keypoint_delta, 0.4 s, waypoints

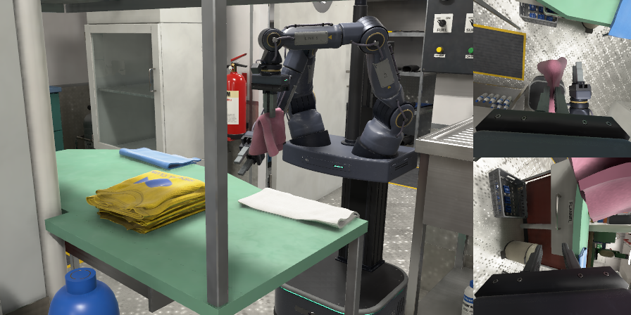R 11 436 1535, -47 46 -75, -24 -89 -39, 39. L 103 254 1495, 0 100 0, -79 0 61, 9. Base. Camera 1267, 0 26 97, 100 0 0

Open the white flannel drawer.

R469606369487430457508418489 L503500496503499498496499504 B500500500
